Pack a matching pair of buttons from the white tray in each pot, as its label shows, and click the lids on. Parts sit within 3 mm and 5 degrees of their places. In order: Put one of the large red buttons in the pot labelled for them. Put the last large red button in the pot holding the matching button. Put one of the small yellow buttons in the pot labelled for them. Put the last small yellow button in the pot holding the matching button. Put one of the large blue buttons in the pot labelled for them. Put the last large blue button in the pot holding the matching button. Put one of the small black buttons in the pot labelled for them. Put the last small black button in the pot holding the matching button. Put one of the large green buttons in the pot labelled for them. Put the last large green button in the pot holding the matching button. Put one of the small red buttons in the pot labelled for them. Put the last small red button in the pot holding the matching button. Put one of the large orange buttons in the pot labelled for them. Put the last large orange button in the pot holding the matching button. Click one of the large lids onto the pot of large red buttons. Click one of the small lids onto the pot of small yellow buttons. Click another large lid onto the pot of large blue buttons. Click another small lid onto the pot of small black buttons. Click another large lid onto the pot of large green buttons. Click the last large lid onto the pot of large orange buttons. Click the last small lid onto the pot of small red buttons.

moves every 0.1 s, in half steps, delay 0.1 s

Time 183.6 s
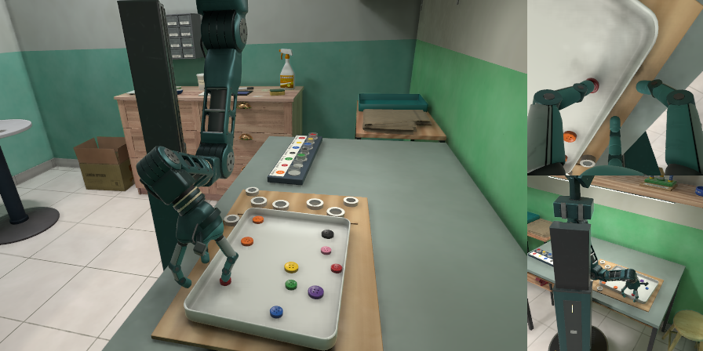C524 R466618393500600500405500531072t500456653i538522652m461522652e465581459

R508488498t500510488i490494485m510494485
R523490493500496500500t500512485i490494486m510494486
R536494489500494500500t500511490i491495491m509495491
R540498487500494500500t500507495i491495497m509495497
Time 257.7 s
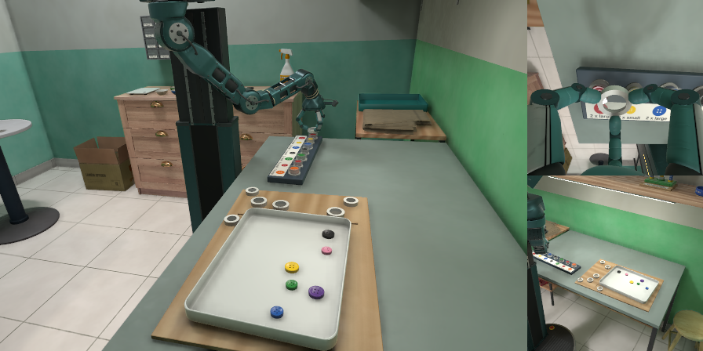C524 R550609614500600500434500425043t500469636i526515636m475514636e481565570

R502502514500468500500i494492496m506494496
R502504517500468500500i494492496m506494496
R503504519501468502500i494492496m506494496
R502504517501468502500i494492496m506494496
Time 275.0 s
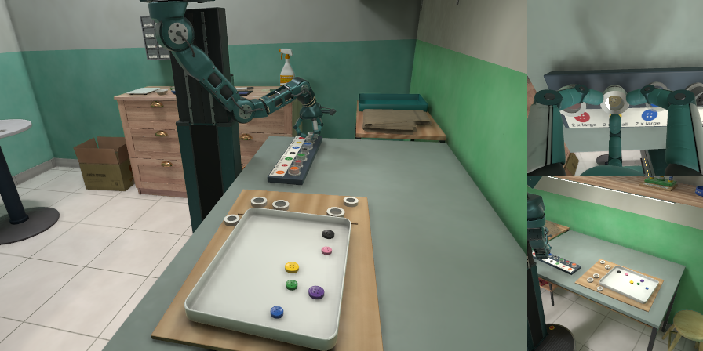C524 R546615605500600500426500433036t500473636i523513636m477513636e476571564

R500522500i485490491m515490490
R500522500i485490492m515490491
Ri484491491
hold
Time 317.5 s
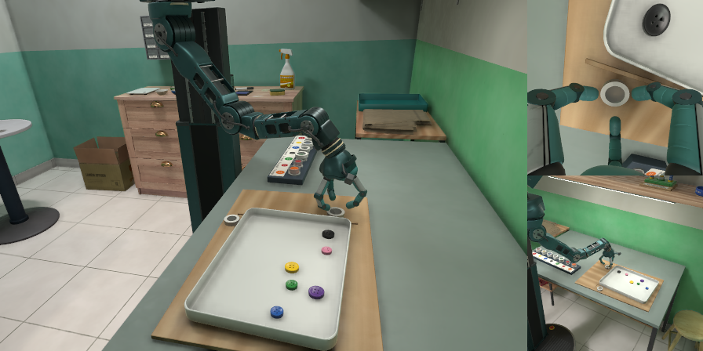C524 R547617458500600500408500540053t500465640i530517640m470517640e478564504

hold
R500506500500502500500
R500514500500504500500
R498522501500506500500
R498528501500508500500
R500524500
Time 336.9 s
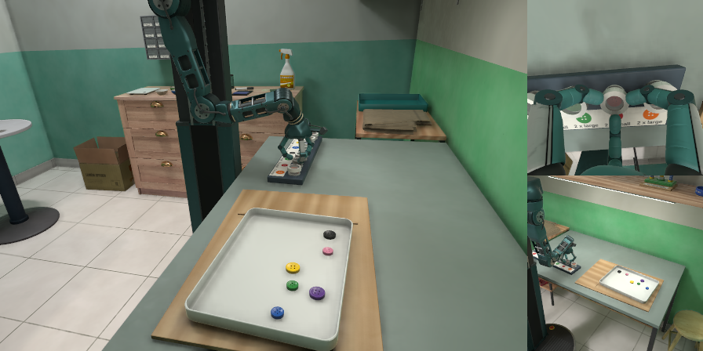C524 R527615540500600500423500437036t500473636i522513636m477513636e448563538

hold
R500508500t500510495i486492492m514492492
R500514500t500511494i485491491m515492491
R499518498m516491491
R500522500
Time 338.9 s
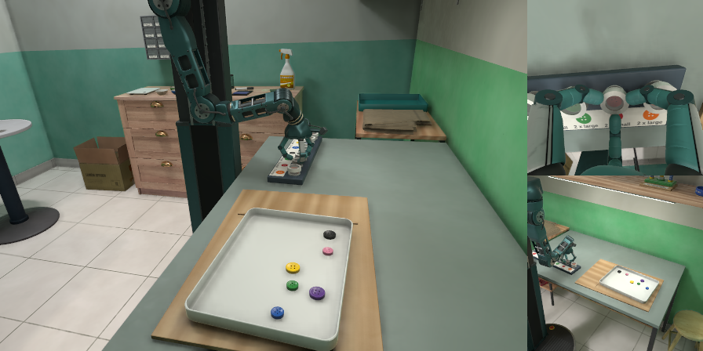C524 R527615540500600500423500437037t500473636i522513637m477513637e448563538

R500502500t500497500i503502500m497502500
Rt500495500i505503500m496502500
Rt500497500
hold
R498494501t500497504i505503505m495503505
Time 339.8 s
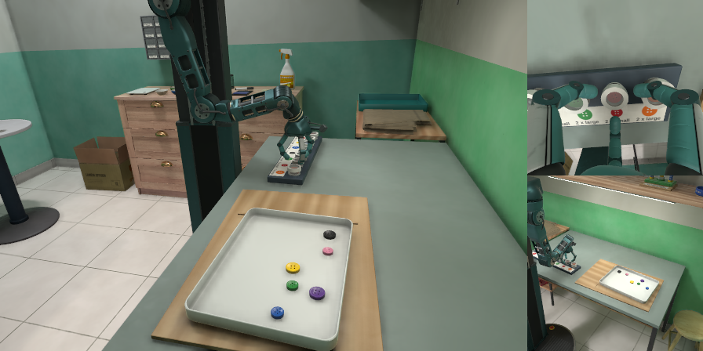C524 R527611540500600500423500437065t500460647i536521648m464521648e448563538

R450436501t500483502i516509502m484509502
R433454499t500481500i517510501m483510501
R433474499t500483500i517510500m483510500
R448488500t500481500i516509499m484509499
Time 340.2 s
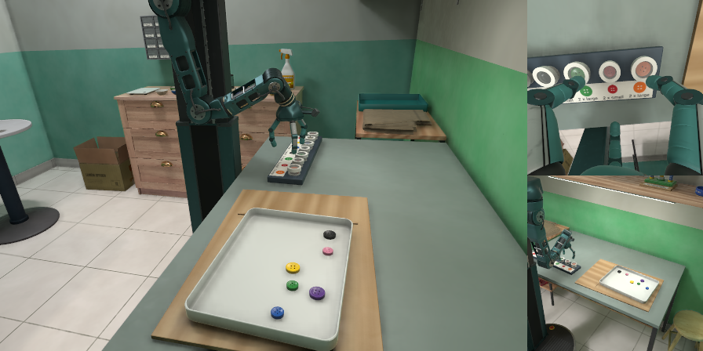C524 R516598540500600500423500437113t500436653i557533653m443533653e440565539

R466496500t500486501i514508500m486508500
R483500499
Rt500494500i504502500m496502500
R500500500t500495499
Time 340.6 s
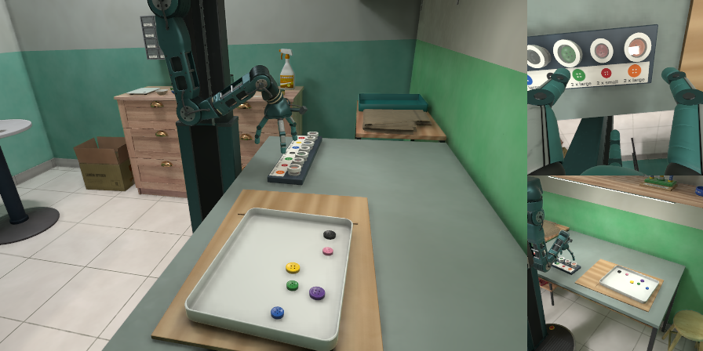C524 R509597540500600500423500437148t500419653i573542653m427542653e436565539

Rt500497499
hold
Rt500501500
hold
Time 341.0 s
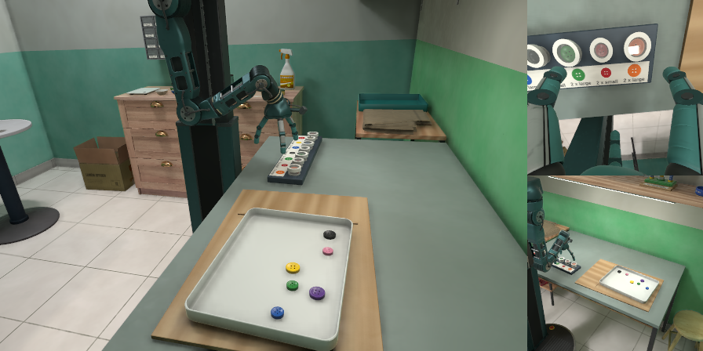C524 R509597540500600500423500437148t500415652i573542653m427542653e436565539

hold
hold
hold
hold
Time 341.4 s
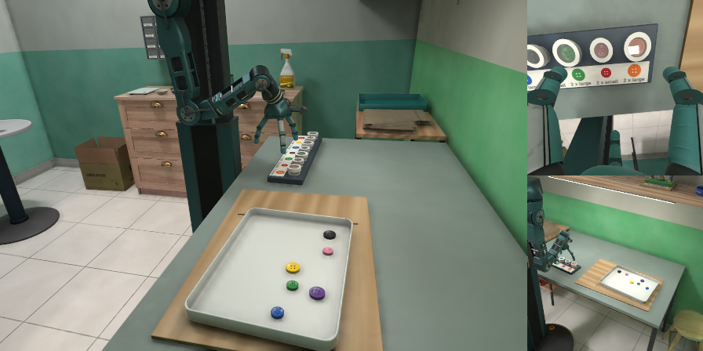C524 R510597540500600500423500437148t500416653i573542653m427542653e436565539

hold
hold
hold
hold
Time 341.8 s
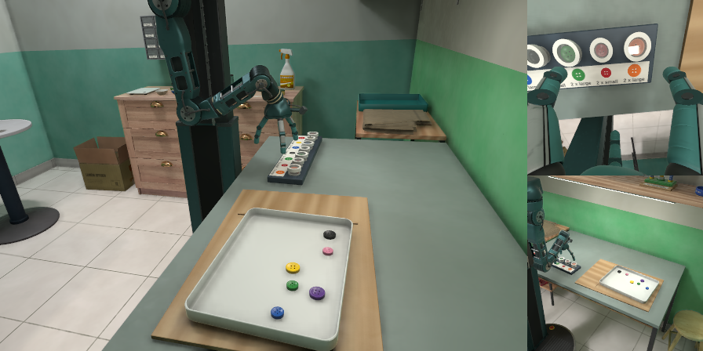C524 R509597540500600500423500437148t500416653i573542653m427542653e436565539

done
